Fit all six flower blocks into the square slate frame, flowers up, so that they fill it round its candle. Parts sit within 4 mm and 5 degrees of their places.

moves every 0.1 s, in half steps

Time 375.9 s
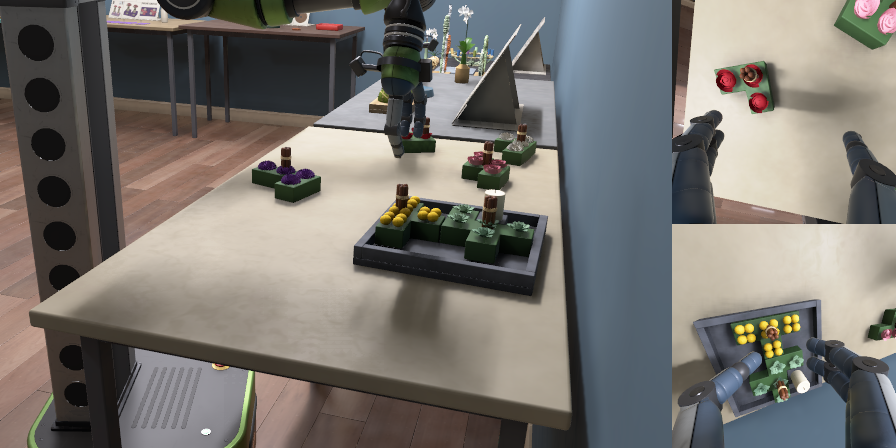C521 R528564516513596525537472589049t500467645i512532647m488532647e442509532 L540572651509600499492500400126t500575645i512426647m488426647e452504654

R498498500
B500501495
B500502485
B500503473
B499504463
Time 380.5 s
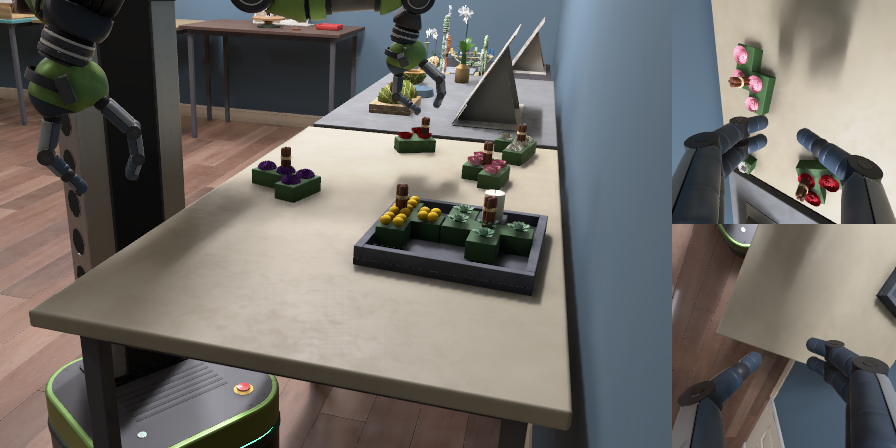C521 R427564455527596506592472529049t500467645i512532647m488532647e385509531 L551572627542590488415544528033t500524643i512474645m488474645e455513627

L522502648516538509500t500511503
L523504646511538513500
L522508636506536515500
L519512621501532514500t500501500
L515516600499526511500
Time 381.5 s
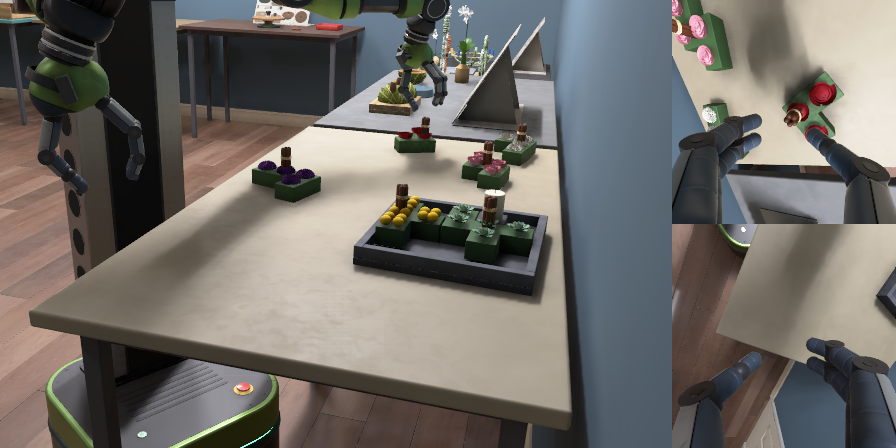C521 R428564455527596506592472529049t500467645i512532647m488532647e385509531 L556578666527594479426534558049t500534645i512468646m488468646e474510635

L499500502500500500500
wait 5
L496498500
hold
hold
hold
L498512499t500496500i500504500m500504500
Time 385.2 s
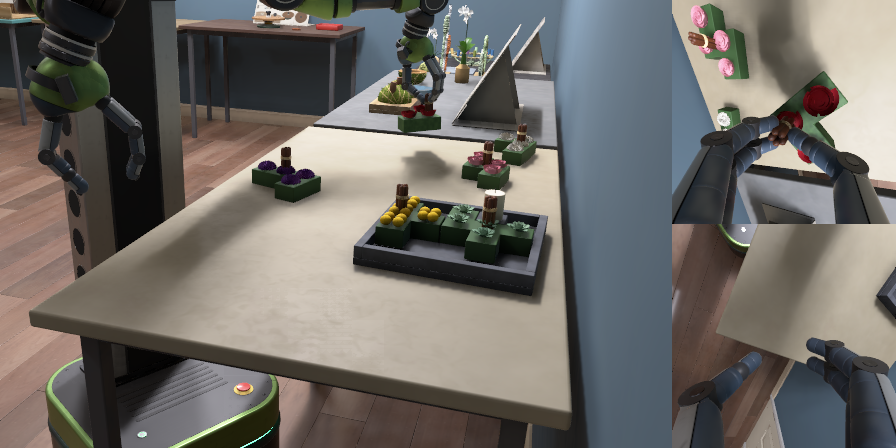C521 R428564455527596506592473529049t500467645i512532647m488532647e385509531 L555572652532593483421536550008t500512643i512486645m488488645e469511632

L484480353497466485500
L484488349493466487500
L484494349493464489500
L485498347490466494500
L485500347487466499500
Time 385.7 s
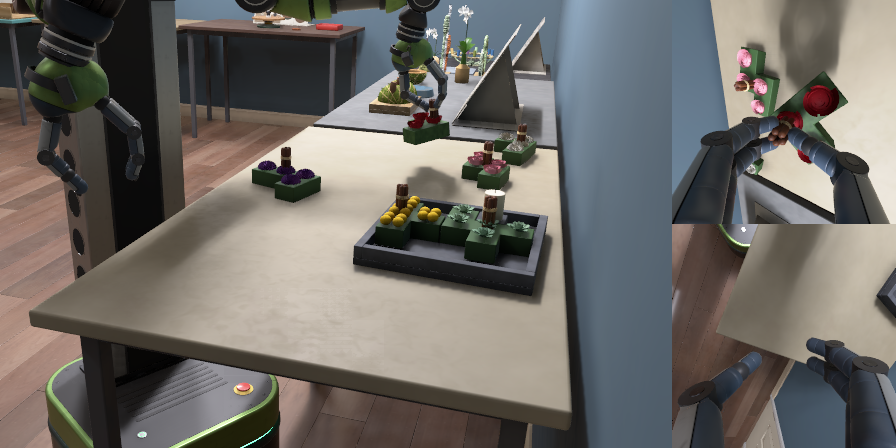C521 R428564455527596506592472529049t500467645i512532647m488532647e385509531 L553570619543590490414544527008t500512643i512486645m488488645e458513627

L485498347486466501500
L487498348486464504500
L486498345488464505500
L489498345489466507500
L486498345491466511500
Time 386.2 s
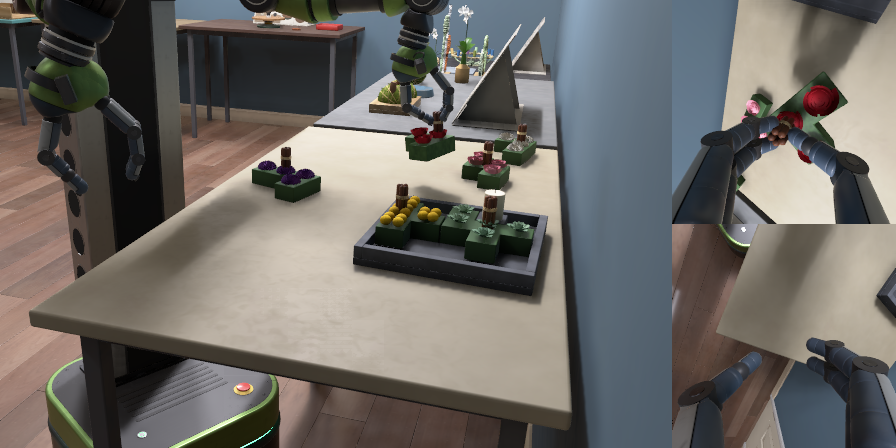C521 R428564455527596506592473529049t500467645i512532647m488532647e385509531 L551570585542590495409542500008t500512643i512486645m488488645e462512624

L489498345492466514500t500477488i500523489
L489498345497466514500
L491500345498466515500
L489502353501466514500
L490504363502468513500
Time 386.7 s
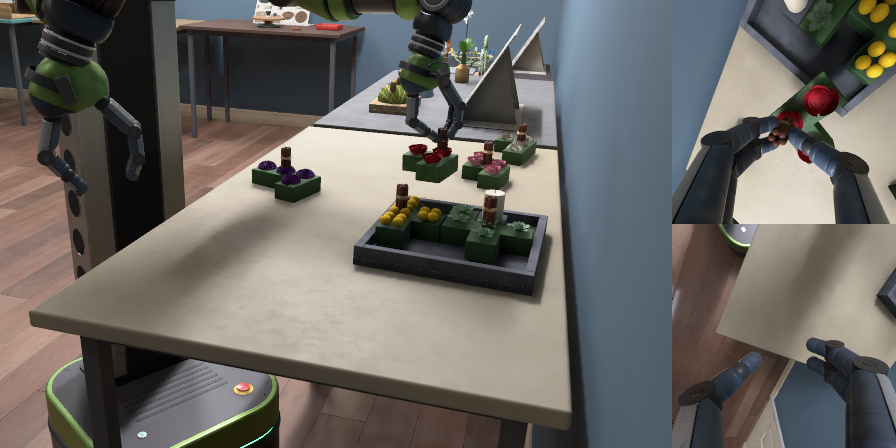C521 R428564455527596506592473529049t500467645i512532647m488532647e385509531 L548571552533594505409533476008t500512643i512486645m488489645e477508610

L491506382502472508500
L492510404500478504500
L493514434498484503500
L496516459
L497516480497496501500
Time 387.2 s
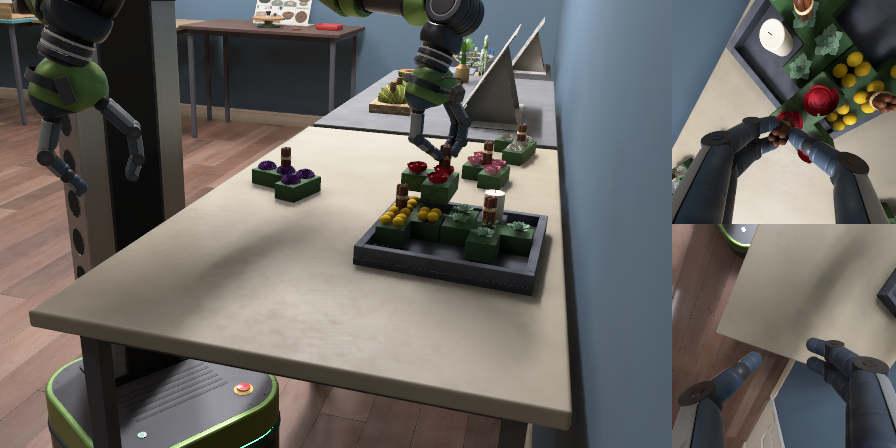C521 R427564455527596506592472529049t500467645i512532647m488532647e384509531 L547575535528595510412530463008t500512643i512486645m488489645e486501596

L499514493
L500510500
hold
L499502502
hold
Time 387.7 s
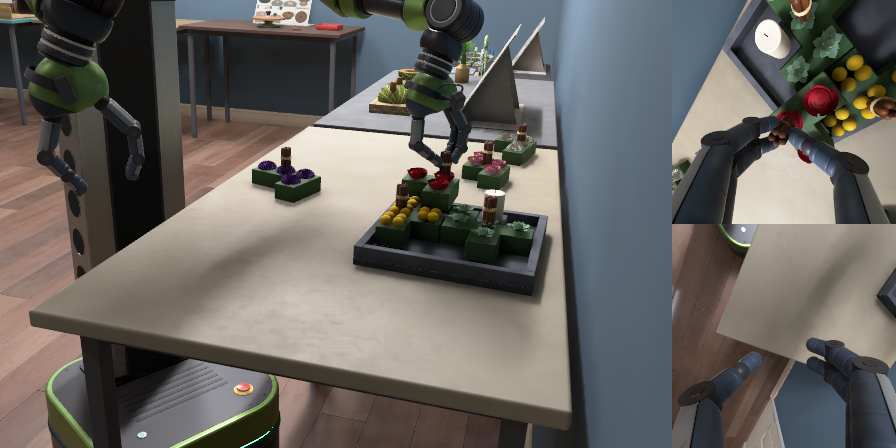C521 R427564455527596506592472529049t500467645i512532647m488532647e384509531 L547577535528595510412530463008t500512643i512486645m488489645e486501595

hold
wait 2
L496500502501498498500
L496504502503498499500
L496508502
L499508502
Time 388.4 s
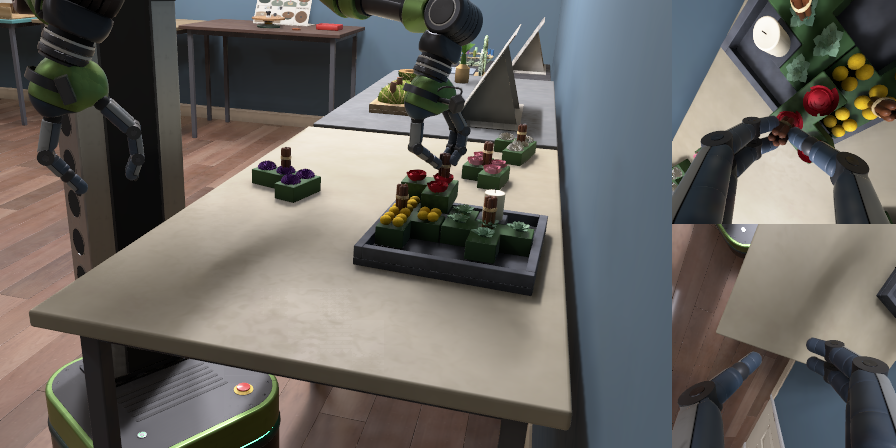C521 R427564455527596506592472529049t500467645i512532647m488532647e384509531 L547578535529595511412531463008t500512643i512486645m488489645e486501595

L499510502
L499510502
L499510502
L498510503
L499510502
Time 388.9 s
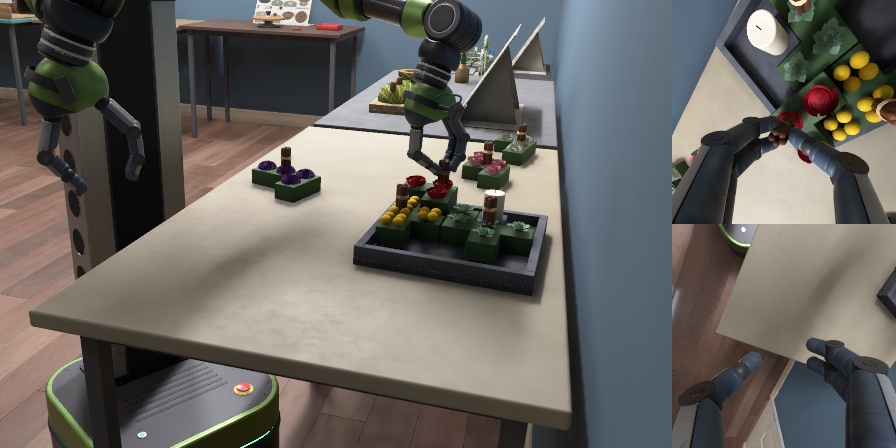C521 R428564455527596506592472529049t500467645i512532647m488532647e384509531 L547581535528595511412531463008t500512643i512486645m488489645e487500594

L499510502
L497510501
L497510501
L499510502
L499510502
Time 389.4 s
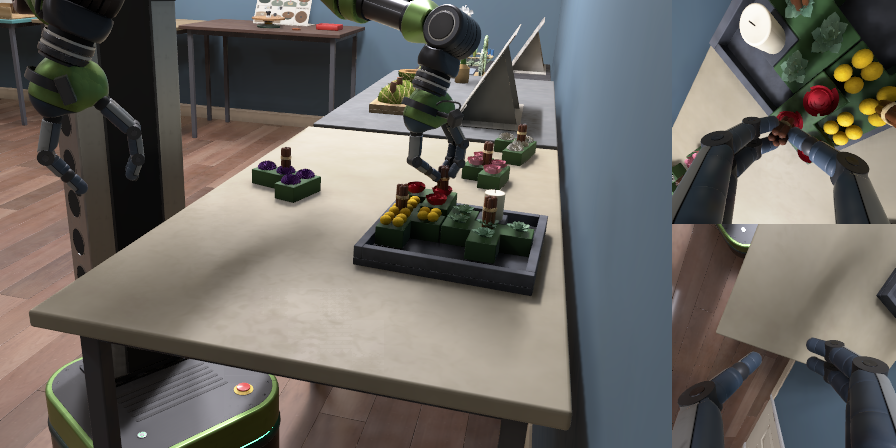C521 R427564455527596506592472529049t500467645i512532647m488532647e384509531 L547584535528595511412531463008t500512643i512486645m488489645e488500593

L498510503t500478489i500524488
L499510502
L498510503
L499508502
hold
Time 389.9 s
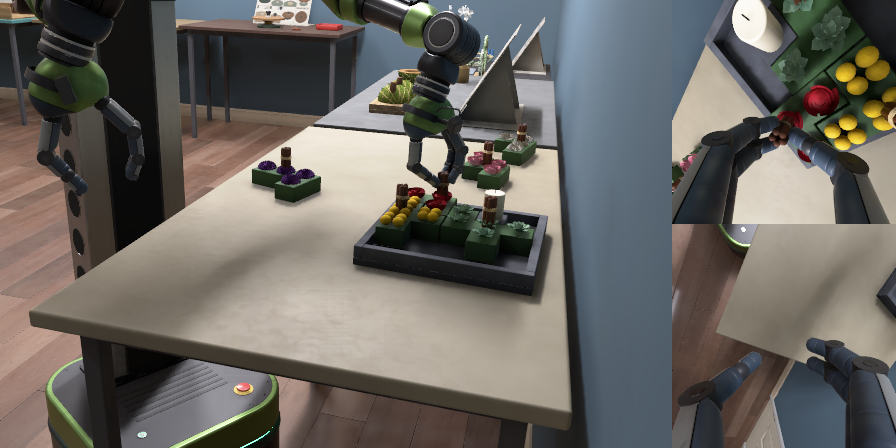C521 R427564455527596506592472529049t500467645i512532647m488532647e384509531 L547586535529595511412531463008t500513643i512487645m488489645e488499593

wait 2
L496502502t500488495i500512495m500509496
Lt500501500i500501500m500501500
L497498501t500502500i500499500m500499500
L497492501t500503500i500498500m500498500
L497480501t500503500i500497500m500497500
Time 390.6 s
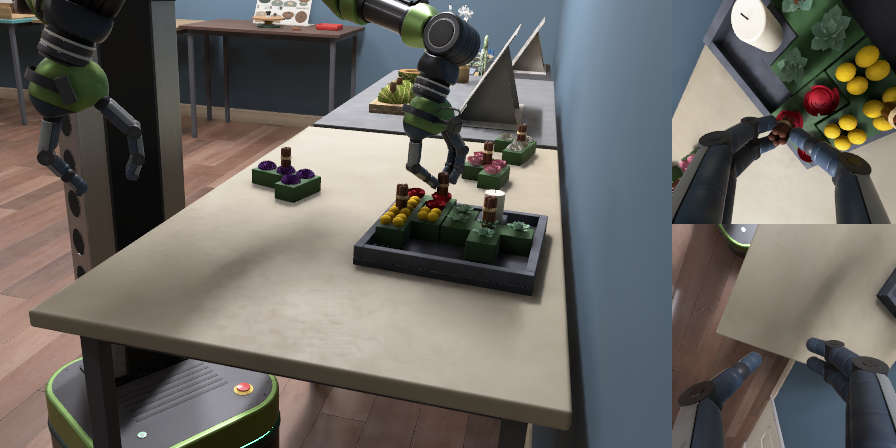C521 R428564455527596506592472529049t500467645i512532647m488532647e385509531 L547586535528595511412530463013t500515644i512484646m488487645e488499593

L499466502t500509501i500492500m500490500
L499450502t500518501i500482500m500480500
L499438502t500515501i500486500m500479500
L499426502t500510501i500491501m500488501
L499420502m500496501
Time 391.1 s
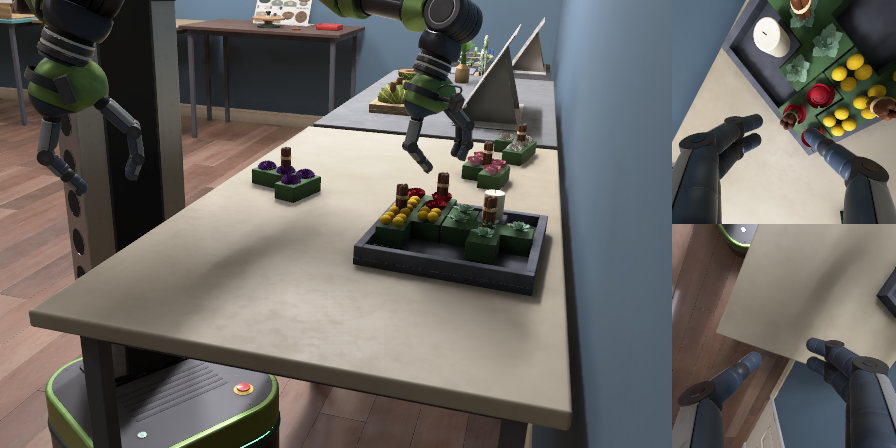C521 R427564455527596506592472529049t500467645i512532647m488532647e384509531 L547575535529595511412531463048t500532645i512468646m488466646e486501595

L499426502m500501501
L501438503t500501500
L499462502
hold
hold
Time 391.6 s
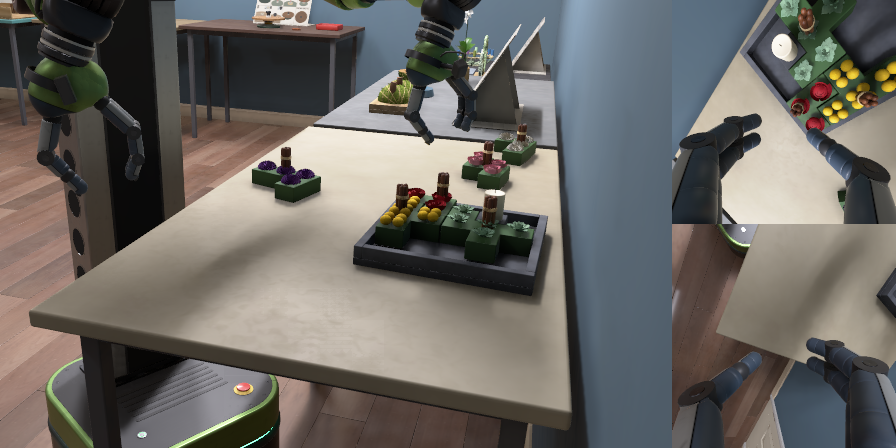C521 R427564455527596506592472529049t500467645i512532647m488532647e385509531 L547564535529595511412531463049t500534645i512467647m488467647e485502596

L499498502
hold
R500498500498500499500 L501498503498500499500
R505498491493500496500 L508498493494500494500
R512498479488500493500 L516500484490500490500
R519498467483500490500 L527500472486500485500
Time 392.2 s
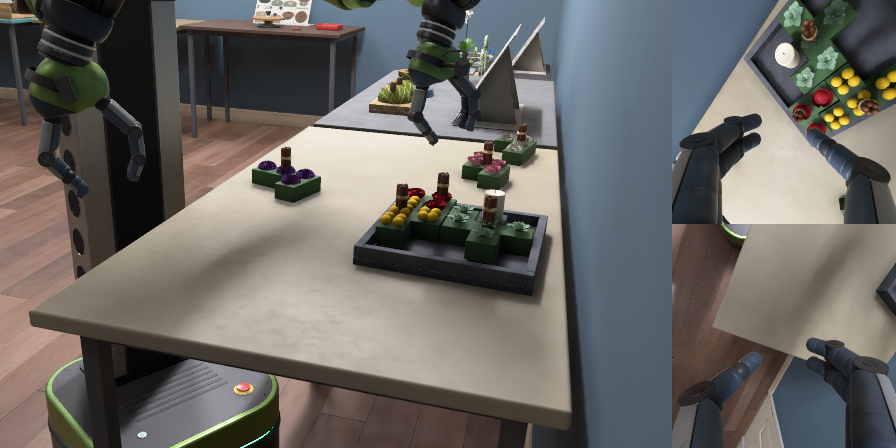C521 R429564453529596502591471530049t500467645i512532647m488532647e384509531 L549564533532594508414532461049t500534645i512467647m488467647e485502596

R523500460477500487500 L532500468482500483500
R523500460477500487500 L532498468482500483500
R519500467481500489500 L526498474484500484500
R511498481488500493500 L516498484
hold
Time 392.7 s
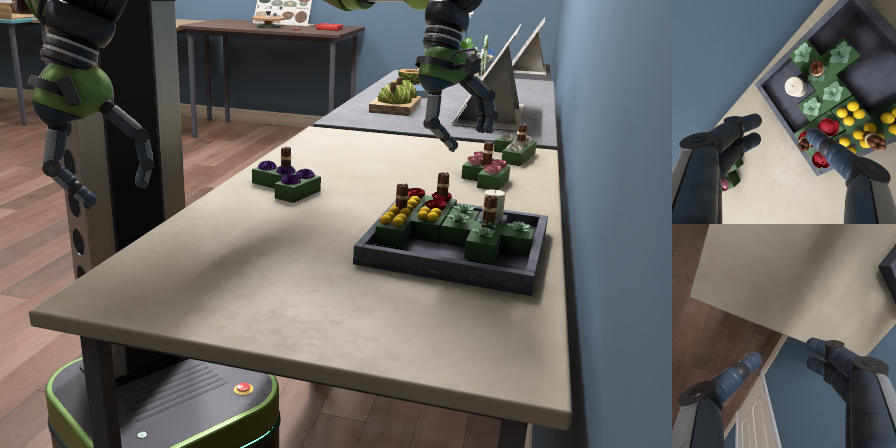C521 R433564445537592490589469534049t500467645i512532647m488532647e384509531 L555564526542591498417537458049t500534645i512467647m488467647e485502596

R500498500
L499498502498500499500
hold
hold
hold
R499496502e502508497 L499498502e504506498
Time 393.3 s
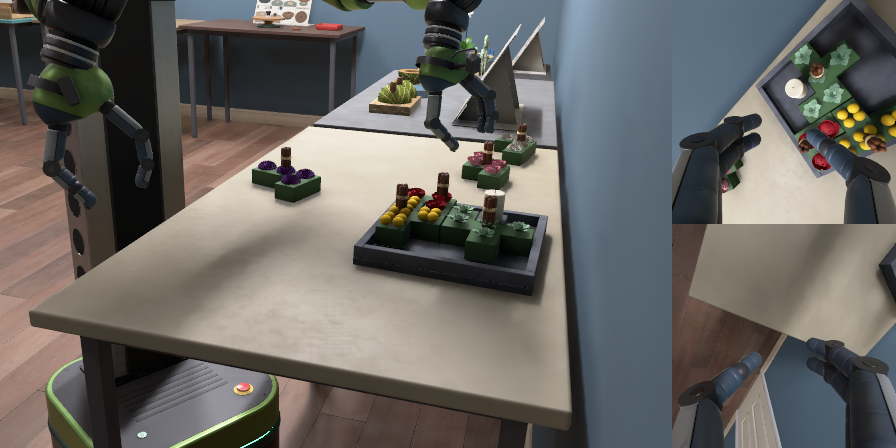C521 R433564445537592489589469534049t500467645i512532647m488532647e384509531 L556564526542591497418537457049t500534645i512467647m488467647e485502596

Re502516497 Le504514498
Re502524497 Le502524497
Re503528495 L499496502e502528497
Re503534495 Le502534497
Re504538493 Le504538498
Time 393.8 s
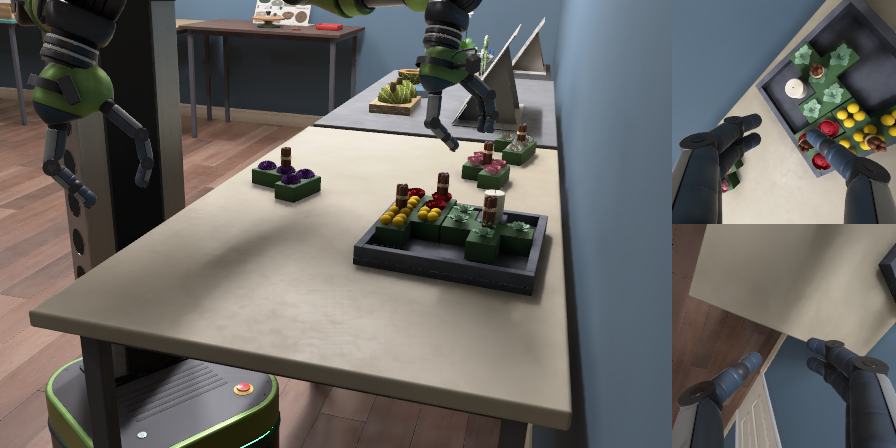C521 R433564445537592489589469534049t500467645i512532647m488532647e385514531 L556564526542591497418537457049t500534645i512467647m488467647e485507596

Re504542493 Le505542496
Re505544491 Le505544496
Re506546490 Le506546494
Re506548490 Le507546492
Re507548488 Le507546492
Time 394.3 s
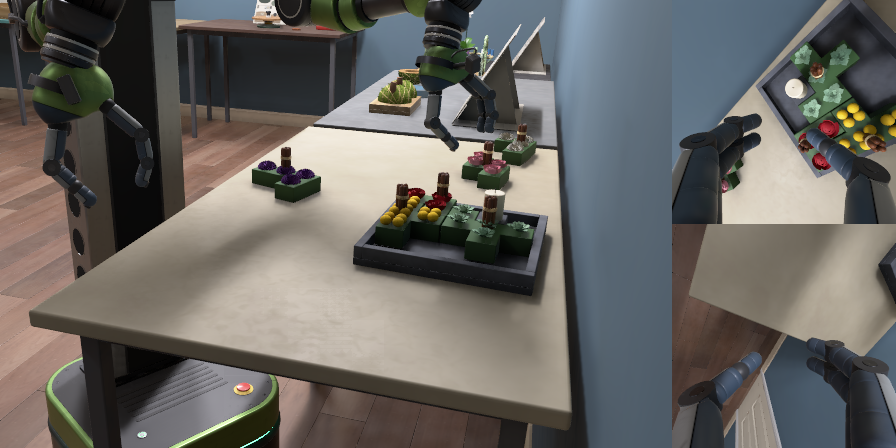C521 R433564445537592489589469534049t500467645i512532647m488532647e385524530 L555564526542591497418537458049t500534645i512467647m488467647e485517596

Re508546486 Le509546492
Re508546486 Le509544492
Re509544484 Le510542490
Re508542486 Le510540490
Re508536486 Le509534492
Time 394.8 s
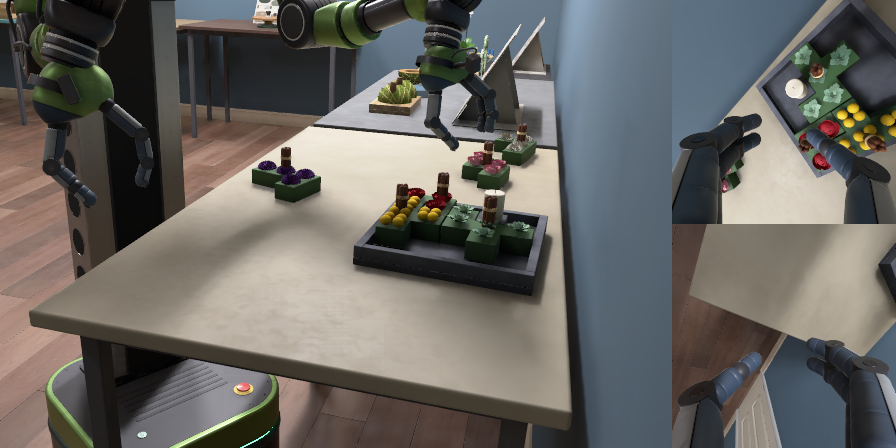C521 R433564445537592489589469534049t500467645i512532647m488532647e387534528 L556564526542590497418537457049t500534645i512467647m488467647e487527595

R499500502e507530488 L499500502e507528492
Re506522490 L499500502e507522492
Le506516494
R499500502
hold
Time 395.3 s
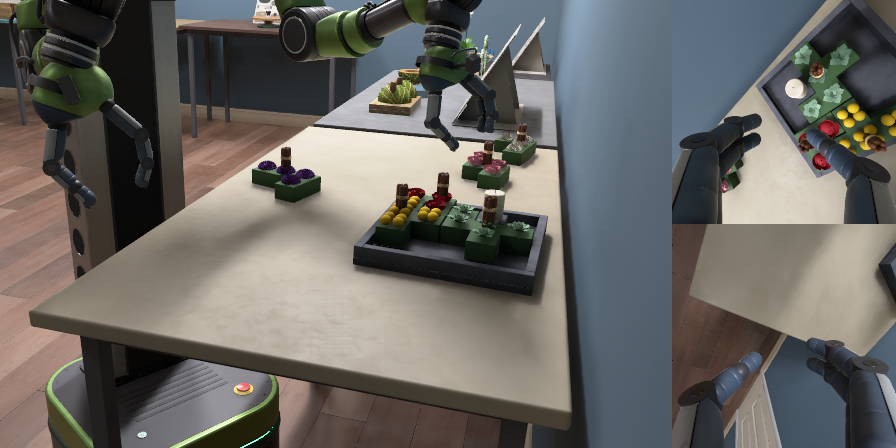C521 R433564445537592489589469534049t500467645i512532647m488532647e388540526 L556564526542590497418537458049t500534645i512467647m488467647e488532594

hold
hold
L506500522499492502500
L513500542496484502500
L525500574495472504500
L534500595494462503500
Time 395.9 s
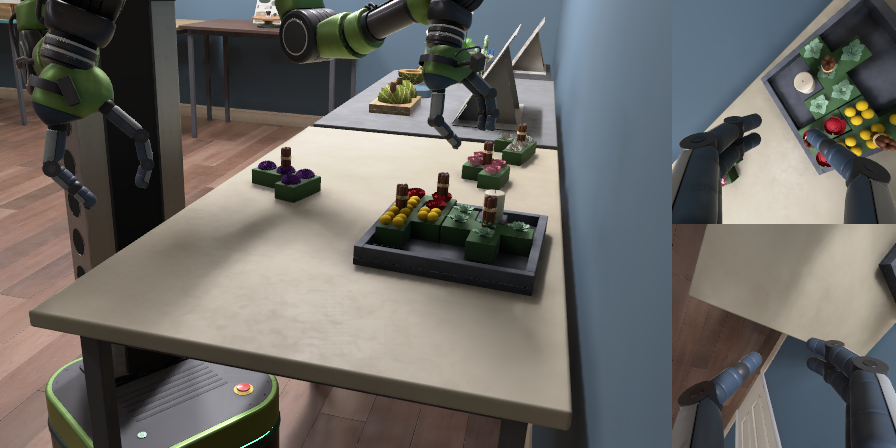C521 R433564445537592489589469534049t500467645i512532647m488532647e388540526 L558564532541591499421536450049t500534645i512467647m488467647e487534597

L542500620493450505500
L549498633491444504500
L553498642489440503500
L553500647489440503500
L551500646489440503500
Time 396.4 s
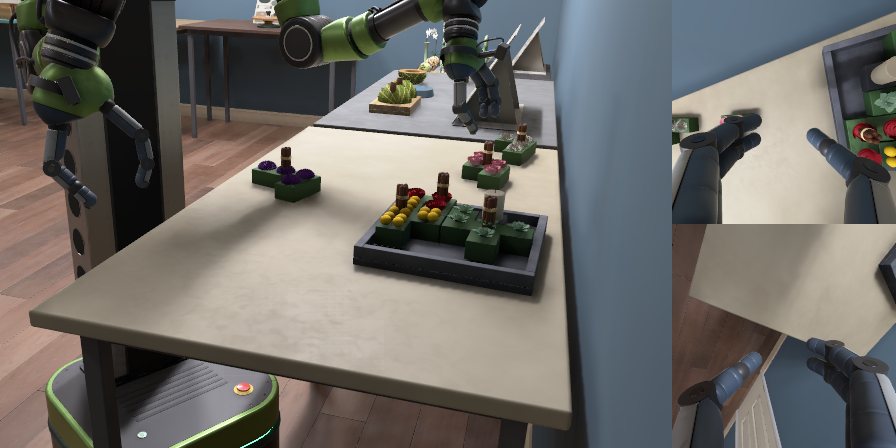C521 R433564445537592489589469534049t500467645i512532647m488532647e388540526 L568564561537593508447528420049t500534645i512468647m488467647e486538609

L551502646490440501500
L552508644489440499500
L551516641489442499500
L546528630490446497500
L539540614492454498500
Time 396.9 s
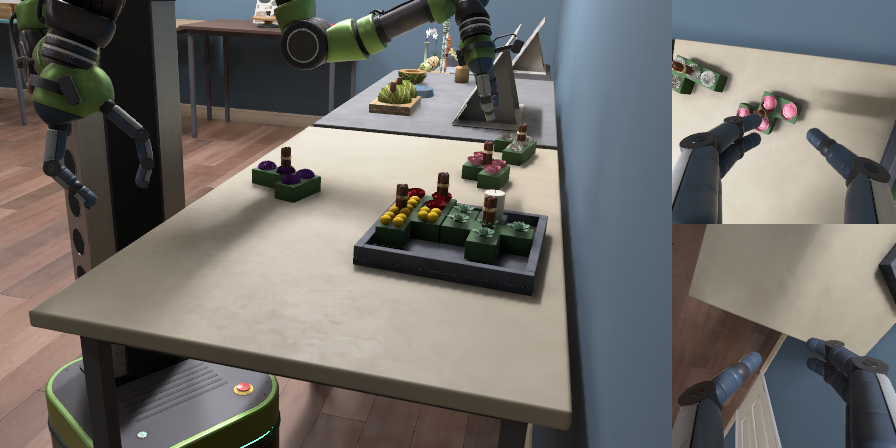C521 R434564445537592489589469534049t500467645i512532647m488532647e388540526 L579566592531594515487520403049t500534645i512467647m488467647e485540620

L528550585495464497500
L519552559498476496500
L509546533499486497500
L503536515
L500520504
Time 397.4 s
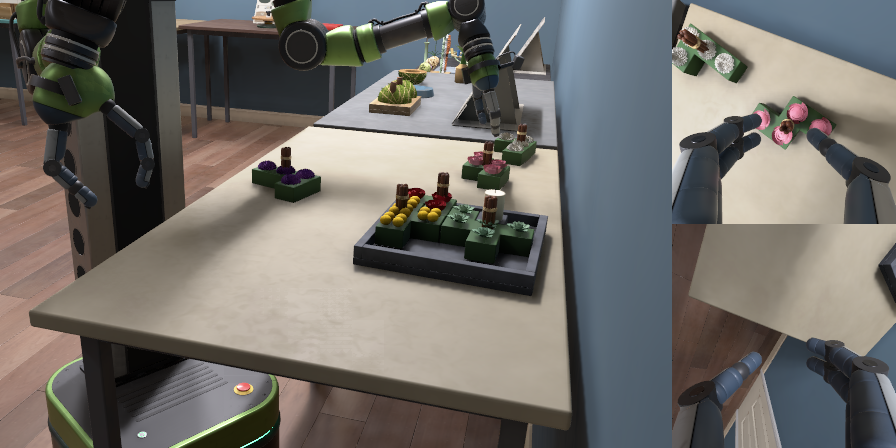C521 R434564445537592489589469534049t500467645i512532647m488532647e388540526 L583577605529594518505517402049t500534645i512467647m488467647e483541623

hold
hold
hold
L497512501t500496500i500505500m500504500
L497526501t500488500i500512500m500512500
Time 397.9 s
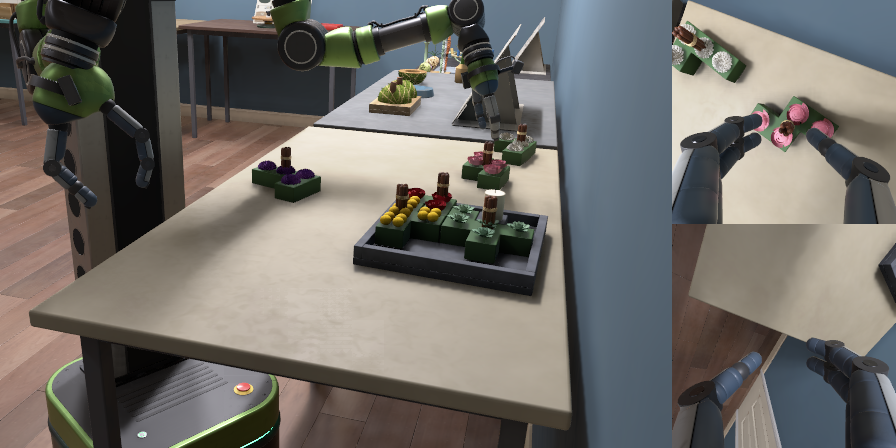C521 R434564445537592489589469534049t500467645i512532647m488532647e388540526 L583579605529594518505517402046t500532645i512470647m488469647e482541624

L496542500i500512500m500512500
L496548500t500488500i500513500m500512500
L496546500t500488500i500513500m500512500
L497536501t500497499i500503499m500502499
L497522501t500488495i500510496m500510496
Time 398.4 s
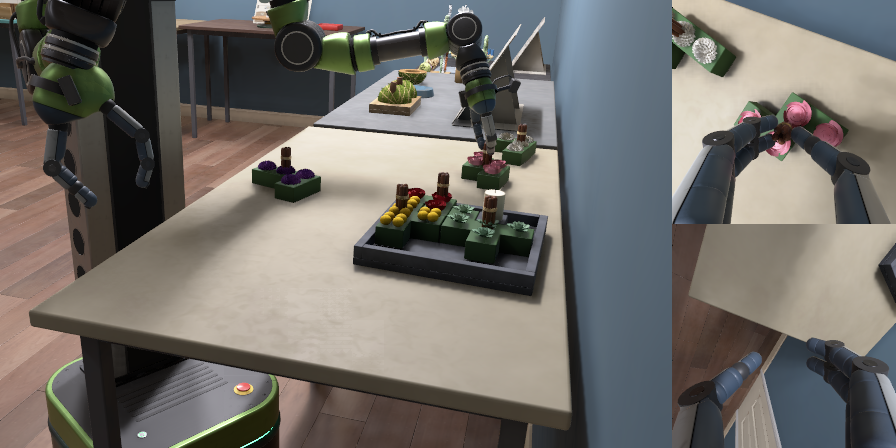C521 R434564445537592489589469534049t500467645i512532647m488532647e388540526 L583589605529594518505518402015t500517645i512485647m488484646e481541624

Lt500480490i500516492m500516493
Lt500483492i500514494m500514495
Li500514495m500513496
Lt500484493i500515494m500514495
L499496502
L500490500i500514494
L500480500
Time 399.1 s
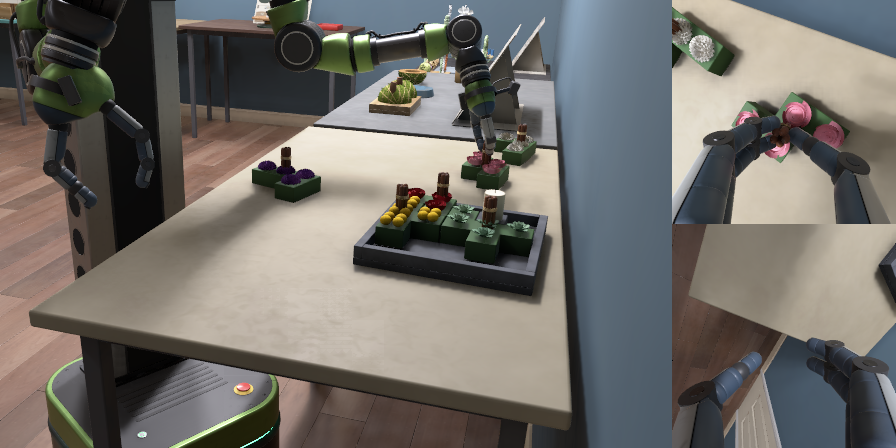C521 R434564445537592489589469534049t500467645i512532647m488532647e388540526 L583589605529594518505518402009t500513643i512488645m488486645e481541624

R497498501 L500466500
L497454501
L497450501
L497452501
L499466502t500481491i500515493m500517493
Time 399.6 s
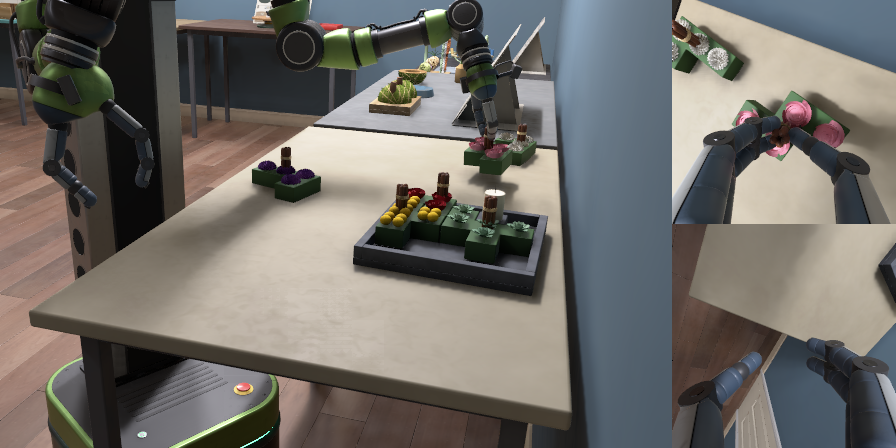C521 R433564445537592489589469534049t500467645i512532647m488532647e388540526 L583580605529594518505517402009t500513643i512488645m488486645e482541624

Lt500479489i500518492m500519491
Lt500476487i500520491m500522490
hold
hold
L494472494
L490446485500506500500
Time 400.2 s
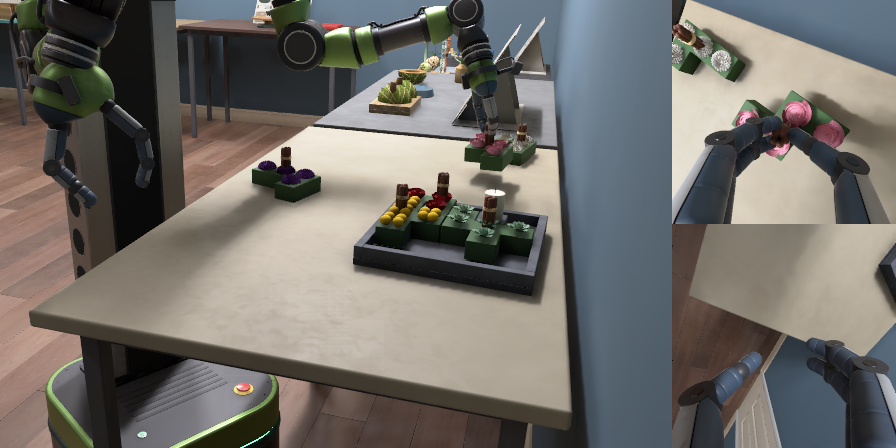C521 R434564445537592489589469534049t500467645i512532647m488532647e388540526 L583578605529594518505517402008t500513643i512489645m488487645e482541623

L478422458500516500500
L464418429500528500500
L449430400499538502500
L439448380501546503500
L434466369501552503500
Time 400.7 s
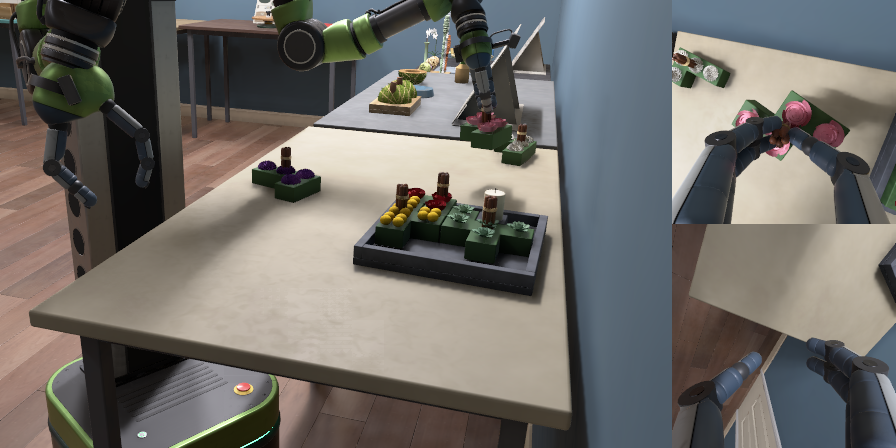C521 R434564445537592489589469534049t500467645i512532647m488532647e388540526 L576563589532594512484518403008t500513643i512489645m488487645e483540620

L433480363501554503500
L432490360501554503500
L432494360501556503500
L429496361499556502500
L431498362499556502500
